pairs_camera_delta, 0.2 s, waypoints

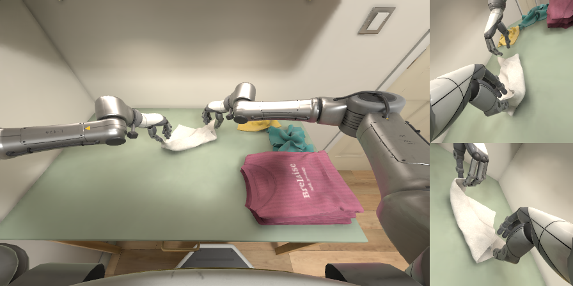R -14 -93 729, -11 59 80, -84 -49 24, 35, tips 14 25 134, 25 76 135, 7 76 135, -11 77 131. L -226 -24 657, 0 60 80, -71 56 -43, 15, tips 16 -36 134, 25 -67 136, 7 -68 137, -11 -69 132. Base. Head 0 49. Camera 1328, 0 -66 -76

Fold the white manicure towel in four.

R: position x=+0 y=+0 z=+0 rotation rx=-0.3 ry=+0.4 rz=+0.1 grip=+1 thumb thumb_x=+0 thumb_y=+0 thumb_z=+0 index index_x=+0 index_y=+0 index_z=+0 middle middle_x=+0 middle_y=+0 middle_z=+0 ring ring_x=+0 ring_y=+0 ring_z=+0 | L: position x=-2 y=+16 z=+10 grip=+21 thumb thumb_x=-2 thumb_y=+12 thumb_z=+0 index index_x=+0 index_y=-10 index_z=-1 middle middle_x=-1 middle_y=-9 middle_z=-1 ring ring_x=+0 ring_y=-8 ring_z=-1 | base forward=+0 left=+0 turn_left=+0.0 | head pan=-0.1 tilt=+0.0
